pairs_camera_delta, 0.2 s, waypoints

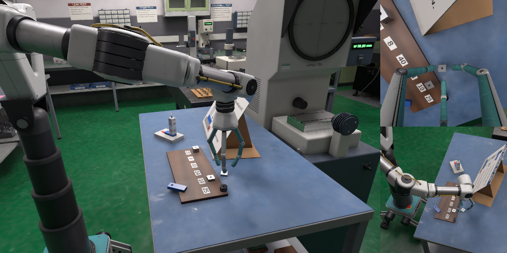R 123 136 859, 6 93 36, 73 21 -65, 44, tips 0 -29 199, 25 14 200, -24 14 200. Base. Camera 498, -3 -92 -38

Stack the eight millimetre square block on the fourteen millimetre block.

position x=-4 y=-2 z=+2 rotation rx=+1.2 ry=-0.5 rz=+1.1 grip=+1 thumb thumb_x=+0 thumb_y=+0 thumb_z=+0 index index_x=+0 index_y=+0 index_z=+0 middle middle_x=+0 middle_y=+0 middle_z=+0 | base forward=+0 left=+0 turn_left=+0.0
